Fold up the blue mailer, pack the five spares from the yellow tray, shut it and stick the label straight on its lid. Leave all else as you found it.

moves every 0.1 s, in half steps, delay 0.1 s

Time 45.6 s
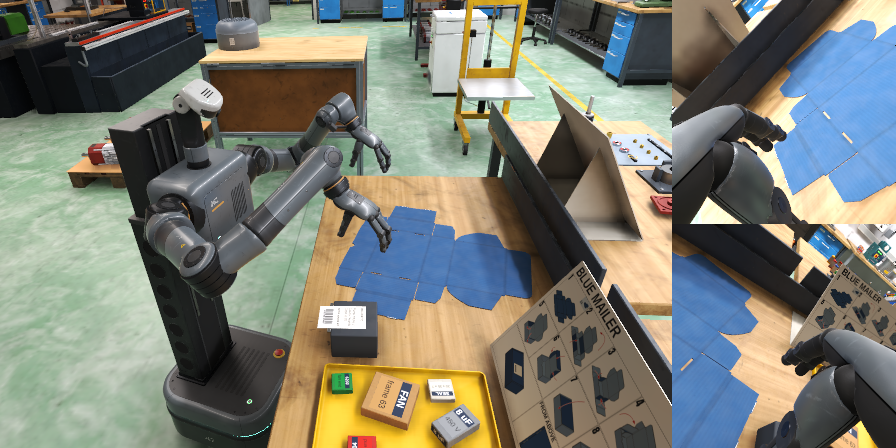C532 R512658482500600500594500466096t517487622i529606624m506607625r482607621e431640429 L522665599500600500406500535096t517513622i529394623m506393625r482393621e453679652

hold
R500496500 L500496500
R500488500e500488500 L500488500e500488500
R500476500e500474500 L500476500e498476500
R500464500e500462500 L500464500e498464500
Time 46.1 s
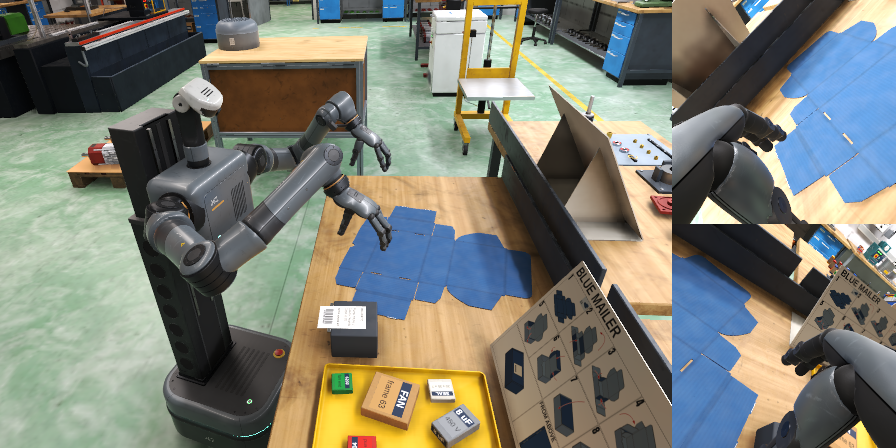C532 R512655482500600500594500466096t517487622i529606624m506607625r482607621e431637429 L522662599500600500406500535096t517513622i529394623m506393625r482393621e453677652

R498454500e500456500 L498454500e502456500
R498446500e502452502 L498444500e506450500
R500450500e500454500 L500450500e504452500
R500456500e500458500 L500458500e500458500
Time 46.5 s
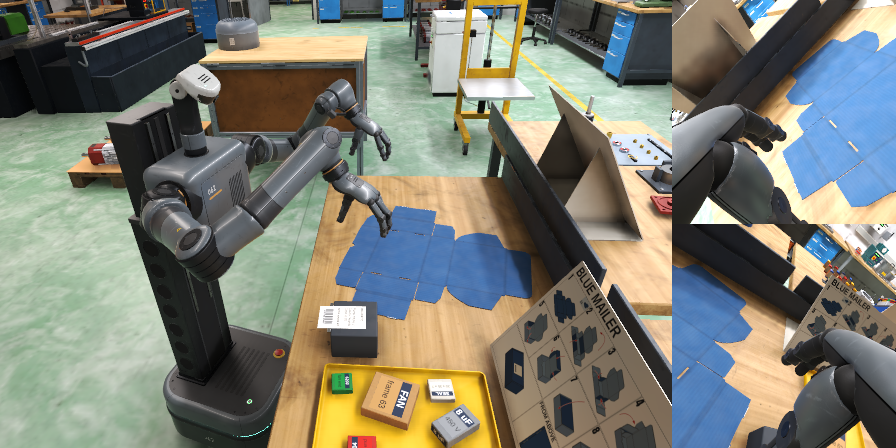C532 R512644482500600500594500466096t517487622i529606624m506607625r482607621e431627429 L522651599500600500406500535096t517513622i529394623m506393625r482393621e454666652

R500460500e500460500 L500460500e500460500
R500458500e500460500 L500458500e500458500
R500458500e500458500 L500456500e500458500
R500456500e500456500 L500456500e500458500
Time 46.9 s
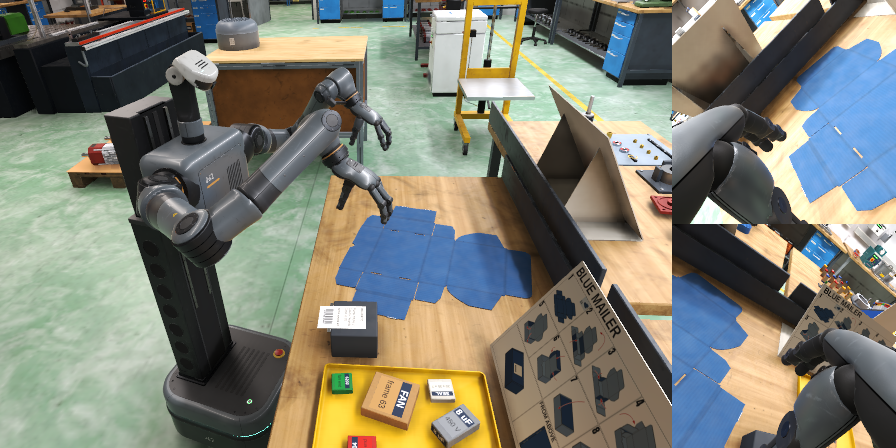C532 R512635482500600500594500466096t517487622i529606624m506607625r482607621e431619429 L522642599500600500406500535096t517513622i529394623m506393625r482393621e454657652

R500458500e500458500 L500458500e500458500
R500458500e500458500 L500460500e500458500
R498460500e500460500 L500460500e498460500
R498458500e498458500 L500458500e498458500
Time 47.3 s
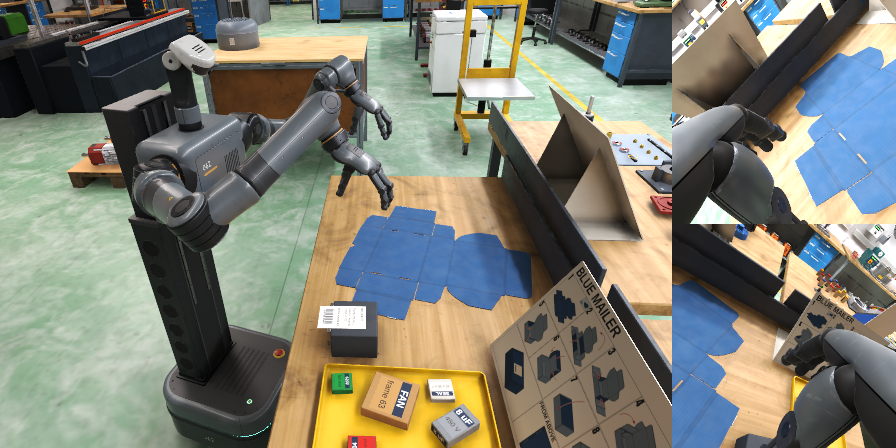C532 R512626482500600500594500466096t517487622i529606624m506607625r482607621e431610429 L522633599500600500406500535096t517513622i529394623m506393625r482393621e454648652

R500458500e500456500 L498456500e500456500
R500458500e500458500 L498458500e500458500
R500460500e500460500 L500460500e500460500
R500464500e498462498 L500466500e498464500
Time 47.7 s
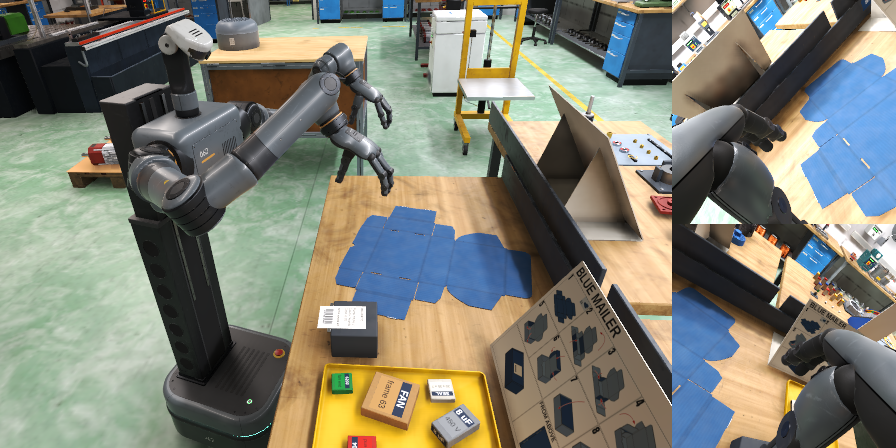C532 R512617482500600500594500466096t517487622i529606624m506607625r482607621e431600429 L522624599500600500406500535096t517513622i529394623m506393625r482393621e453639652

R500474500e498468498 L500474500e492470499
hold
hold
R500500498
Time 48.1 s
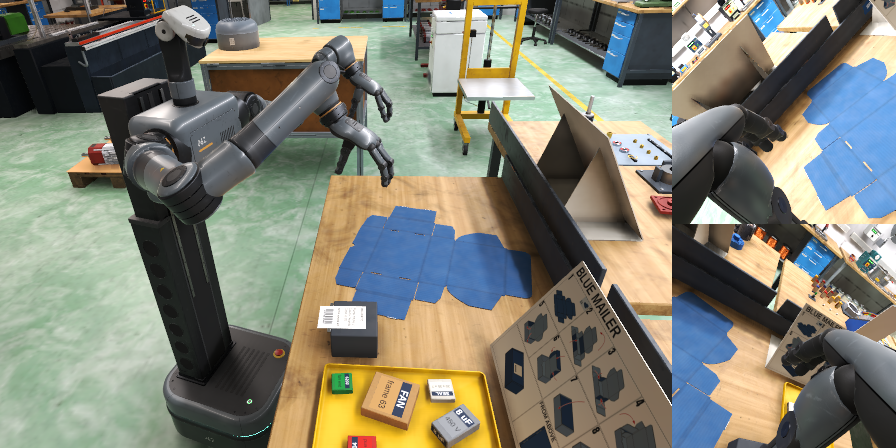C532 R512614482500600500594500466096t517487622i529606623m506607625r482607621e431597429 L522621599500600500406500535096t517513622i529394623m506393625r482393621e452636652

hold
hold
hold
B499500507
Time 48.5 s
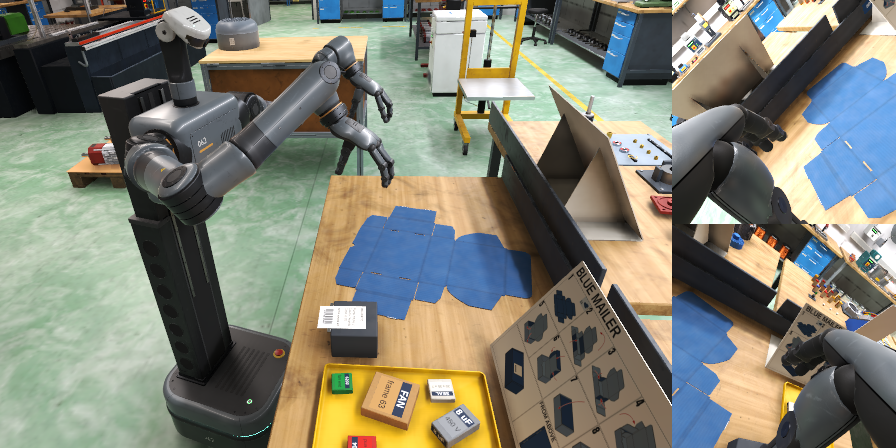C532 R512614482500600500594500466096t517487622i529606623m506607625r482607621e431596429 L522621599500600500406500535096t517513622i529394623m506393625r482393621e453636652

L500498500 B495500522
R500500502 B491500541
R497498508 L495498508 B489499556
B487499563
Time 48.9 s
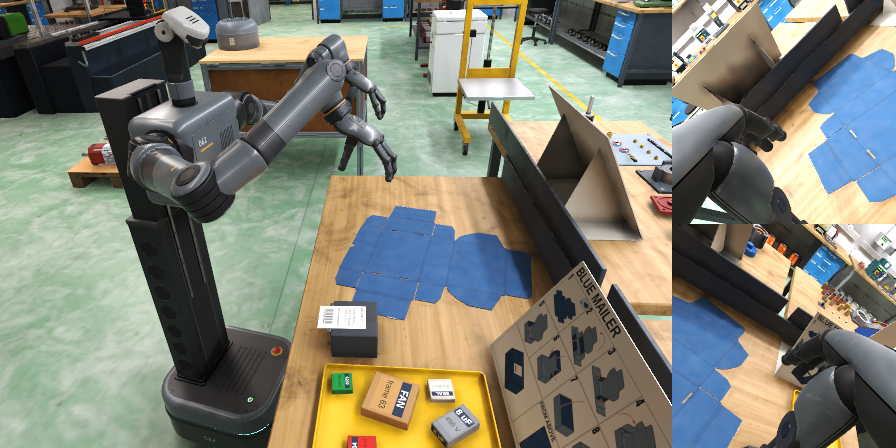C532 R515614496500600500597500475096t517487622i529606623m506607625r482607621e440596435 L513621613500600500403500525096t517513622i529394623m506393625r482393621e439635659

R500496506 B487499562
B489499553
R500500494 B492500538
B496500518
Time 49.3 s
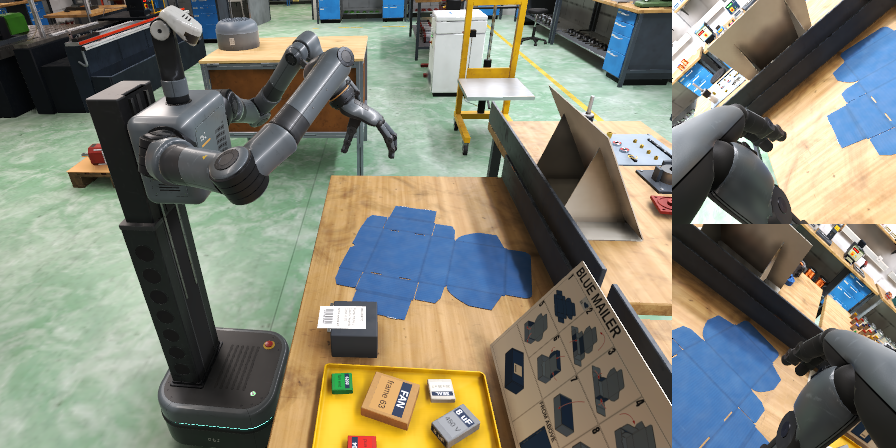C532 R516613520500600499600500491096t517487622i529606623m506607625r482607621e453596447 L495621635500600499400500509096t517513622i529394623m506393625r482393621e415636667

R502502494 L504500494
R502502494
hold
hold
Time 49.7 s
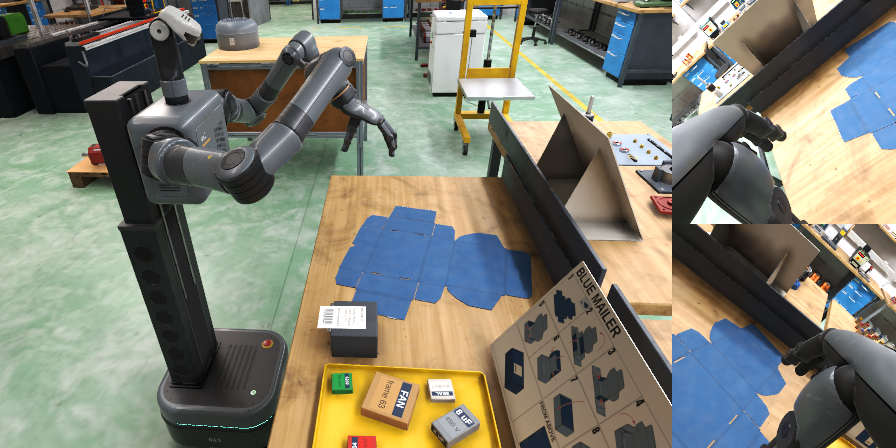C532 R517614519500600500600500492096t517487622i529606623m506607625r482607621e453596447 L496621634500600500400500509096t517513622i529394623m506393625r482393621e414636668

hold
hold
hold
hold
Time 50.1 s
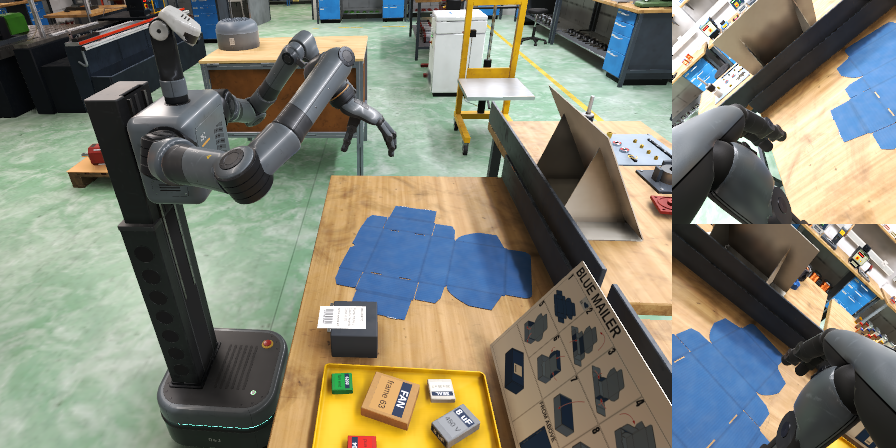C532 R516614519500600500600500492096t517487622i529606623m506607625r482607621e452596446 L495621635500600500400500509096t517513622i529394623m506393625r482393621e414636668

hold
R498504504502498502500
R493510510506496504500
R491520517512494507500
